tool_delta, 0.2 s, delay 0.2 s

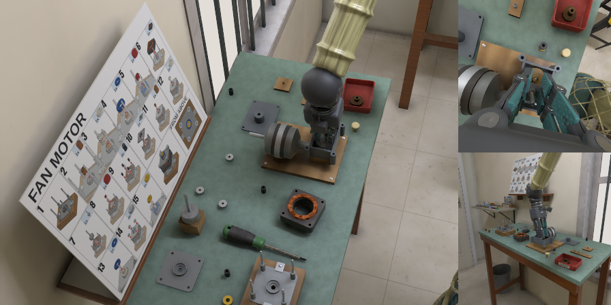R 122 1189 921, 9 97 24, 94 0 -33, 19. Camera 1278, -8 80 59, 100 9 0

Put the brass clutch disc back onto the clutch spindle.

R502500495500500500509
